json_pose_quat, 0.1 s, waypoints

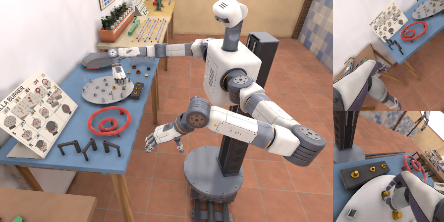R 607 -327 48, 0 0 -100, -27 96 0, 9, tips 15 31 124, 16 65 125, 7 45 69, -10 42 62, -21 41 56. L 420 410 223, 0 0 -100, -94 34 0, 96, tips 15 12 123, 21 -106 124, 4 -106 125, -13 -107 122, -28 -104 102. Base. Camera 489 931 819, -11 -77 -63, -99 14 -1
{"right": {"position": [0.607, -0.327, 0.048], "rotation": [0.001, -0.138, 0.990, 0.000], "gripper": 0.009, "thumb": [0.015, 0.031, 0.124], "index": [0.016, 0.065, 0.125], "middle": [0.007, 0.045, 0.069], "ring": [-0.010, 0.042, 0.062], "little": [-0.021, 0.041, 0.056]}, "left": {"position": [0.420, 0.410, 0.223], "rotation": [0.000, -0.574, 0.819, -0.001], "gripper": 0.096, "thumb": [0.015, 0.012, 0.123], "index": [0.021, -0.106, 0.124], "middle": [0.004, -0.106, 0.125], "ring": [-0.013, -0.107, 0.122], "little": [-0.028, -0.104, 0.102]}, "base": [0.000, 0.000, 0.000]}

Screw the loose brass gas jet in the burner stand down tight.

{"right": {"gripper": 0.001, "thumb": [0.002, 0.037, 0.124], "index": [0.029, 0.059, 0.125], "middle": [0.007, 0.045, 0.068], "little": [-0.022, 0.041, 0.055]}}
